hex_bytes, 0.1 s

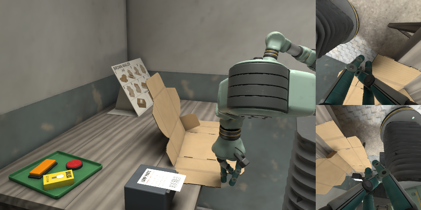R 458 269 1127, -31 88 -36, 59 -12 -80, 30, tips 0 34 130, 13 12 156, -15 8 156. L 211 449 701, 2 100 7, -75 6 -66, 25, tips 0 -33 130, 13 -13 155, -9 -5 154. Base. Camera 1286, 0 29 96, 100 0 0

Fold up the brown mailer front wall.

800800800800800800CA88008008008008008008008008007CA8437FE803805845D1B800800800800800800800800800800800800
